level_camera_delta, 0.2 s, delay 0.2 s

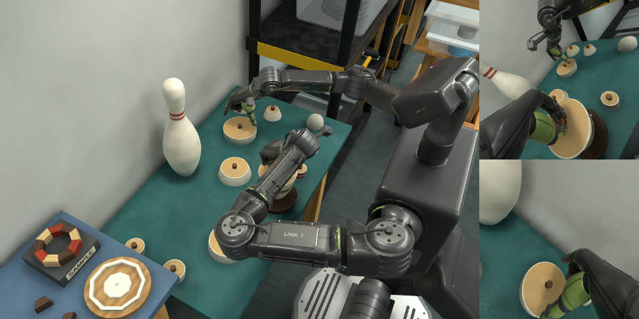R -11 1049 1160, 0 100 0, -88 0 47, 71, tips 15 -12 123, 15 105 124, 6 44 74, -10 40 66, -22 39 60. L 104 986 867, 0 100 0, 59 0 -81, 7, tips 15 -33 124, 23 -56 125, 5 -55 126, -10 -43 56, -22 -42 51. Base. Camera 1128, -1 74 68, 100 1 0

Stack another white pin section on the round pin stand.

R500500500500500500501t500500500i500500500m500500501r500500500l500500500 L500504499500500500493t500486496i499506498m500507497r500501500l501501500 B500500500
